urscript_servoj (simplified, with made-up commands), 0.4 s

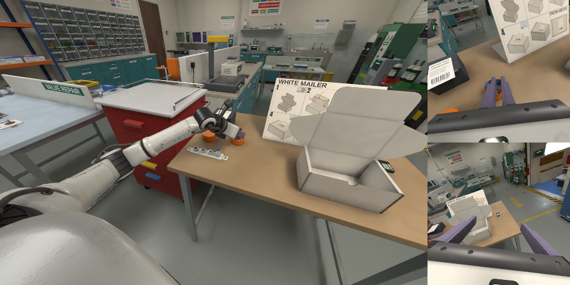R joints 1 71 60 140 -96 88 55, 398 -370 329, 92 10 -38, -6 -92 -39, 128. L joints 48 46 -40 94 -136 55 22, 690 275 60, 80 -18 -57, -22 -98 0, 13. Torso joints 243. Base. Head 35 36. Camera 142 50 428, 67 46 -59, 57 -82 0
right: servoj([0.0156, 1.2409, 1.0549, 2.4364, -1.6714, 1.5319, 0.9592])
right: rq_move(0)
left: servoj([0.8377, 0.8015, -0.6899, 1.6405, -2.3765, 0.9644, 0.3761])
left: rq_move(228)
set_torso([0.243])
set_base([0.000, 0.000, 0.0000])
set_head([0.6042, 0.6256])

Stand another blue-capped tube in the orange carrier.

left: servoj([0.8246, 0.7998, -0.6922, 1.6359, -2.3854, 0.9492, 0.3774])
left: rq_move(236)
set_base([0.000, 0.000, 0.0004])
